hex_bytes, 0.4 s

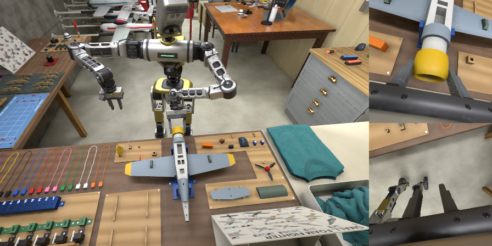R -386 674 765, 0 100 0, -100 0 -10, 36. L -37 761 660, 8 73 -68, -99 0 -11, 65. Base. Camera 851, 0 72 69, 100 0 0

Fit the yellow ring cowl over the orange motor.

800800800800800800AD584180681580576F811805800800800
